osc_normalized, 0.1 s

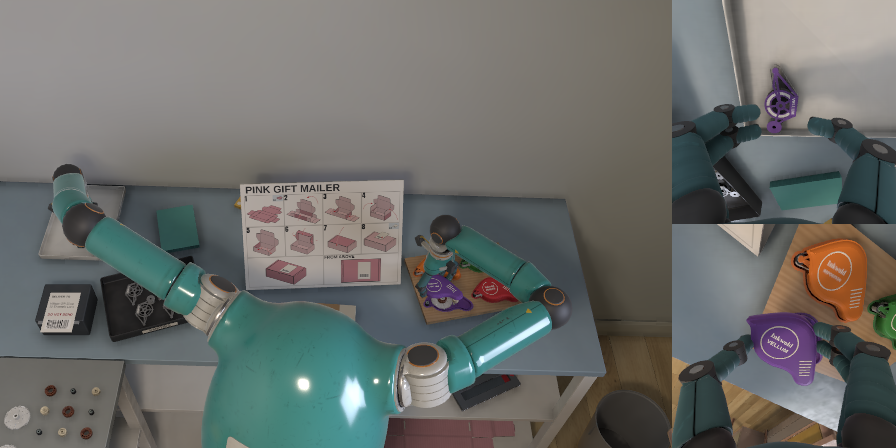R 458 -181 82, 2 -3 -100, 89 -46 3, 66, tips 0 -42 145, 12 39 146, -12 44 147. L 284 748 47, 1 -1 -100, 95 31 0, 46, tips 0 32 129, 12 -31 130, -12 -31 131. Base. Camera -619 -260 1652, 58 19 -79, 35 -94 3

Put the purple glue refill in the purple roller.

[0.000, 0.000, 0.000, 0.000, 0.000, 0.000, 0.20, 0.000, 0.000, 0.000, 0.000, 0.000, 0.000, 0.000, 0.000, 0.000, 0.000, 0.001, -0.016, 0.000, 0.000, 0.000, 0.27, 0.000, 0.000, 0.000, 0.000, 0.000, 0.000, 0.000, 0.000, 0.000, 0.000, 0.000, 0.000]
